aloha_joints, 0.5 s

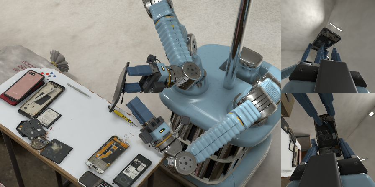R joints -24 25 23 103 -133 91 7, 586 -69 202, 85 -43 30, -16 34 93, 74. L joints -2 47 10 59 97 86 -3, 638 1 190, -5 -84 54, 25 51 82, 28. Torso joints 203. Camera 1353 566 1192, -55 -42 -73, -62 79 1
[-0.040, 0.826, 0.167, 1.030, 1.688, 1.501, -0.059, 0.29, -0.412, 0.436, 0.402, 1.799, -2.322, 1.588, 0.120, 0.79, 0.203]

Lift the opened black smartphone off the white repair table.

[-0.039, 0.821, 0.168, 1.035, 1.687, 1.501, -0.061, 0.29, -0.412, 0.438, 0.401, 1.798, -2.323, 1.590, 0.121, 0.69, 0.203]
